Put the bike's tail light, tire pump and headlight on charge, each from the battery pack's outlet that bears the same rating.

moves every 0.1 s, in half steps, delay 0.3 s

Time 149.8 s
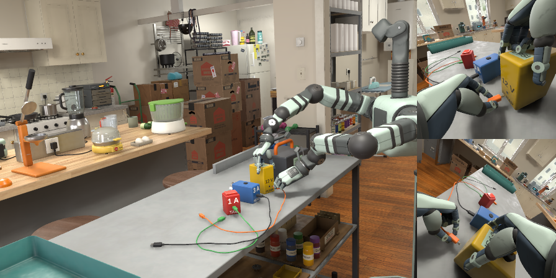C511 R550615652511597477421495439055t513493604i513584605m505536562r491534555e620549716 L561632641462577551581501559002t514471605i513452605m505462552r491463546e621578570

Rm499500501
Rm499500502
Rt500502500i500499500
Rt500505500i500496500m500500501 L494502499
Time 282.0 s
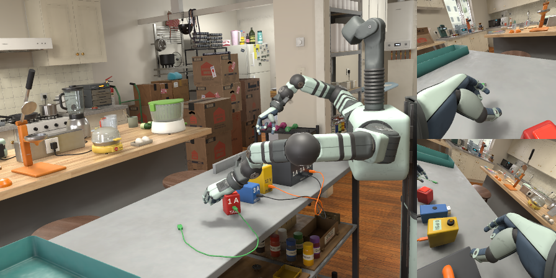C511 R558584688495593463401500514029t513511605i513568605m505537563r491534555e649552717 L494621585476577560593500537023t512486605i513436605m505464562r492466555e557561507

L485502486500504500500
L470504472500506500500
L456506463500508500500
L444508454501510502500
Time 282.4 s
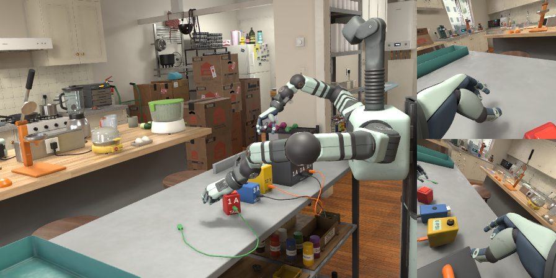C511 R558584689494593463401500514029t513511605i513568605m505537563r491534555e649552717 L493621584477577560593500536023t512486605i513436605m505464562r492466555e558562506

L437508447501512502500
L436510445500514500500
L436512450500512500500
L446516463501510502500
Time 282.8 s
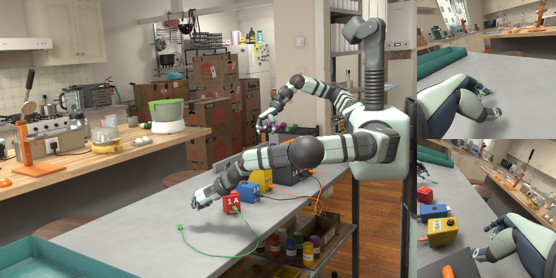C511 R558584689495593463401500514029t513511605i513568605m505537563r491534555e649552717 L481623575481577561596500529023t512486605i513436605m505464562r492466555e559564503

L460524475501508502500
L475528489
L487528499500502500500
L495520504
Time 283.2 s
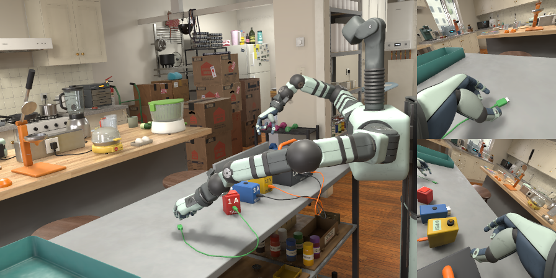C511 R558584689495593463401500514029t513511605i513568605m505537563r491534555e649552717 L468629566487577563598500521023t512486605i513436605m505464562r492466555e557567506

L501514504
L501506502
hold
hold
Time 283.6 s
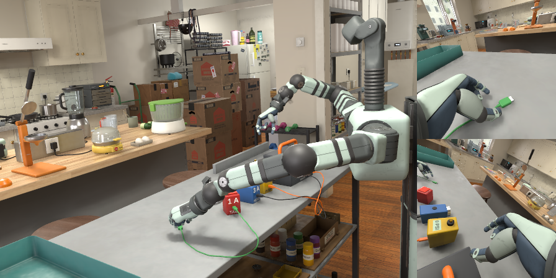C511 R558584689495593463401500514029t513511605i513568605m505537563r491534555e649552717 L467633567487577563598500520023t512486605i513436605m505464562r492466555e556570509

hold
L501502504t500496500i500503500
L500506510500498500500t500497500i500502500
L498512518t501491498i501508499m500500499r500500499
L496516525500498500500t500498500i500502500m500499500r500500501
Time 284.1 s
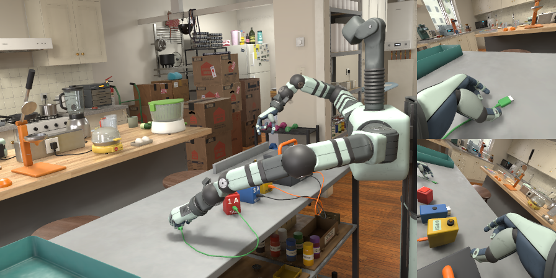C511 R558584689495593463401500514029t513511605i513568605m505537563r491534555e649552717 L466633567487577563598500520022t512485605i513437605m505464562r492466555e555570510

L495518521t500496500i500503500r500500501
L498518514500498500500t501490498i501509498m500500499r500500498
L500512507t500501500i499500500m500500501r499500500
L502506503i499497501r500500501
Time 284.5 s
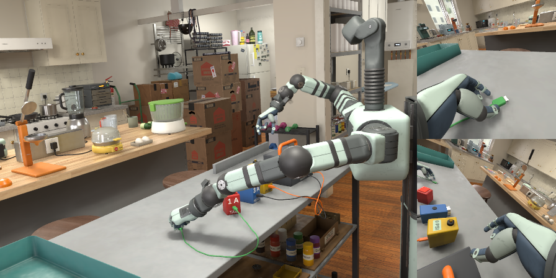C511 R558584689495593463401500514029t513511605i513568605m505537563r491534555e649552717 L465638572486577562598500522013t513479604i513442605m505463562r492466556e554573514

Lr500500501
L502500499
hold
Lt500501500
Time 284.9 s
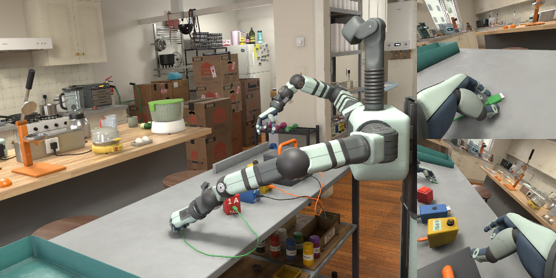C511 R558584689495593463401500514029t513511605i513568605m505537563r491534555e649552717 L465639573486577562598500522016t513480604i512441606m505463563r492466555e553574516

Rt500498500i500502500 Lt500498500i500503500
Rt500494500i500506500 Lt500495500i500506500
Rt500491500i500509500 Li500506500
Rt500492500 Lt500496500i501507500
Ri500504500 Lt500496500i501507500
Li501507500
Lt500496499i500506498
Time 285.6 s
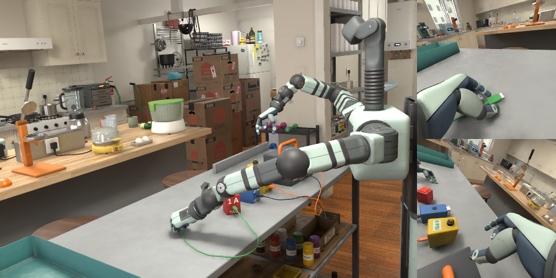C511 R558584689495593463401500514039t512504605i512575606m505537563r491534555e649552717 L465639573486577562598500522009t513476604i513446606m505463563r492466555e553574516

Lt501489496i502512495m500500497r500500498
Lt502482493i503517492
Lt502481493r500500497
Lt502481494i503517493m500500497
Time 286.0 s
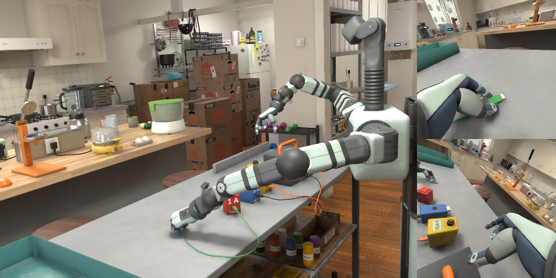C511 R558584689495593463401500514044t513501605i512577606m505537563r491534555e649552717 L465639573486577562598500522006t513476605i513450606m505463562r492466555e553574516

Li503518493r500500498
Lm500500497r500500498
Lm500500497r500500498
hold
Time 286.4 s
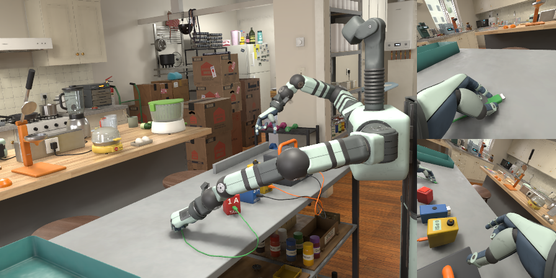C511 R558584689495593463401500514044t513501605i512577606m505537563r491534555e649552717 L465639573486577562598500522005t513474604i513450605m505463558r492466552e553574516

Lm500500498r500499498
hold
L502494499m500500498r500499498
L503490498
L507480500
L513472501500498500500m500499499r500499499
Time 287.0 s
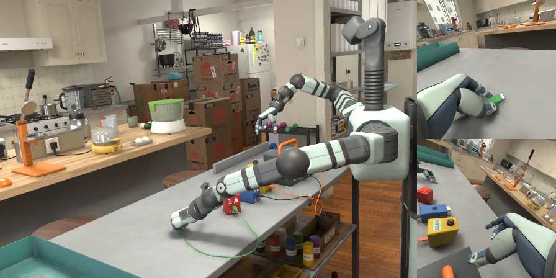C511 R558584689495593463401500514044t513501605i512577606m505537563r491534555e649552717 L465639573486577562598500522005t513474604i513450606m505463554r492465548e553574516

L527468503500494500500e510488476
L545470504500492500500e514486468
L565474507500490500500
L577478511500486500500
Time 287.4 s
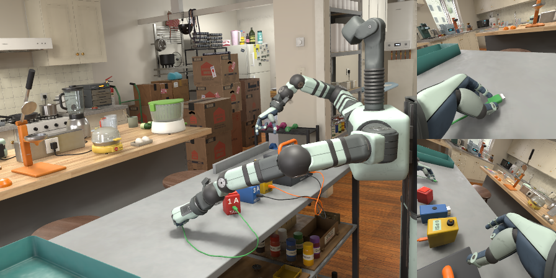C511 R558584689495593463401500514044t513501605i512577606m505537563r491534555e649552717 L468634574485577562597500524005t513474604i513450606m505462553r492464547e554571512

L583480512500486500500
L584480513500486500500
L585480512500484500500
L584480511500484500500
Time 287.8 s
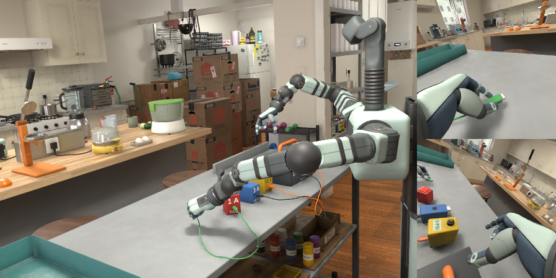C511 R558584689495593463401500514044t513501605i512577606m505537563r491534555e649552717 L483629576478577560594500533005t513474604i513450606m505462553r492464547e559566504

L585482512502484499500e497488507
L584484513500484497500e488488524
L575486512499486498500
L564486510499488498500
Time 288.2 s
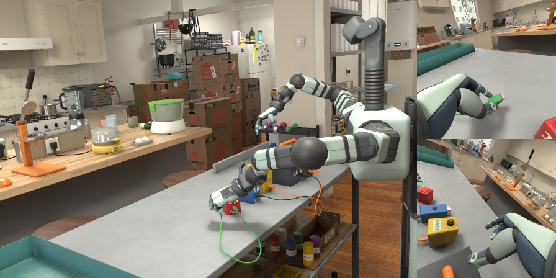C511 R558584689495593463401500514044t513501605i512577606m505537563r491534555e649552717 L504624579470576558589500546005t513474604i513450606m505462553r492464547e560563502

L547488508500492500500
L528492504500494500500
L513498501
L506500498
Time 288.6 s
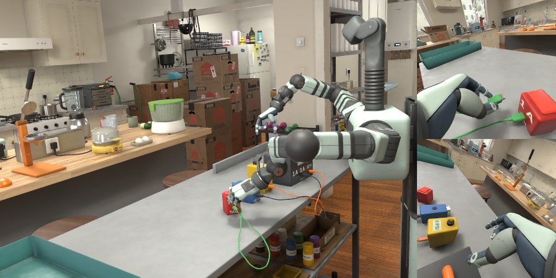C511 R558584689495593463401500514044t513501605i512577606m505537563r491534555e649552717 L515621581466576555586500552005t513474604i513450606m505462553r492464547e556559510

hold
hold
hold
hold
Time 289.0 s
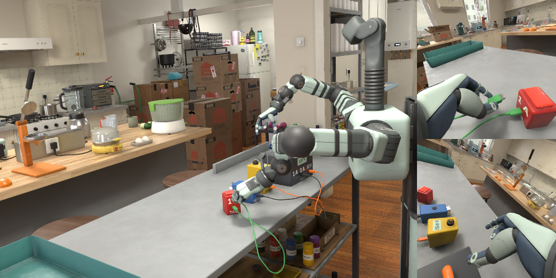C511 R558584689495593463401500514044t513501605i512577606m505537563r491534555e649552717 L517621581466576555585500553005t513474604i513450606m505462553r492464547e556558512

L500500497
hold
hold
L502498499
hold
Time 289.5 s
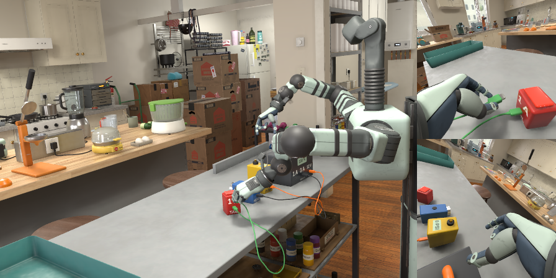C511 R558584689495593463401500514044t513501605i512577606m505537563r491534555e649552717 L516621581466576555585500553005t513474604i513450606m505462553r492464547e556558512

hold
B499498501
B495492505
B489483511
L507496503498500501500 B483473516
B478464520
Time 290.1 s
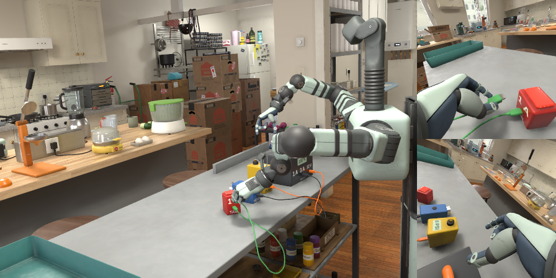C511 R558584689495593463401500514044t513501605i512577606m505537563r491534555e650552718 L517622581466576555585499553005t513474604i513450606m505462553r492464547e557558513

B473457525
B470451529
B468447531
B467444532
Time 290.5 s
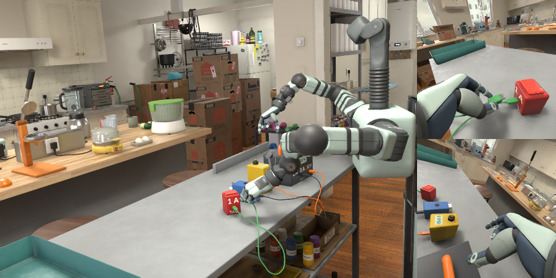C511 R564584694497593463400500509044t513501605i512577606m505537563r491534555e654552730 L528621584463577553582500557005t513474604i513450606m505462553r492464547e574557520

B466443533
B467444532
B468446531
B470451529
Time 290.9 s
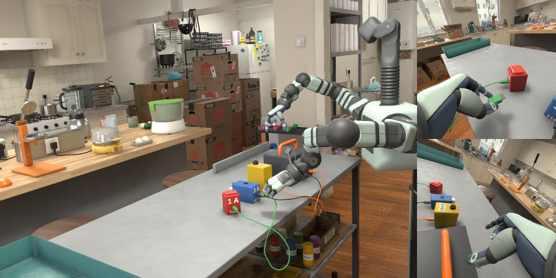C511 R574584707501593463400500498044t513501605i512577606m505537563r491534555e659552750 L551621594457577548575500566005t513474604i513450606m505462553r492464547e600558533

B473456526
B478463521
B482471517
B487480512
